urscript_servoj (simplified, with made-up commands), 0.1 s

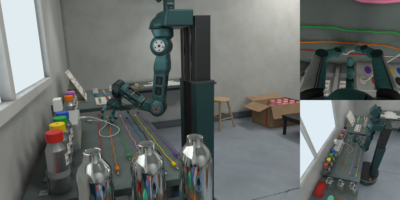R joints 32 0 126 -26 -99 -96, 387 -208 32, 47 -1 -88, 40 89 21, 29, tips 0 -23 152, 20 11 152, -20 12 153. Torso joints 614. Base. Camera 497 1277 447, -25 -95 -20, -96 26 -5
servoj([0.5611, -0.0017, 2.1904, -0.4582, -1.7202, -1.6813])
rq_move(204)
set_thumb([0.000, -0.023, 0.152])
set_index([0.020, 0.011, 0.152])
set_middle([-0.020, 0.012, 0.153])
set_torso([0.614])
set_base([0.000, 0.000, 0.0000])

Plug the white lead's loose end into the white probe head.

rq_move(203)
set_index([0.020, 0.012, 0.152])
set_middle([-0.020, 0.011, 0.152])
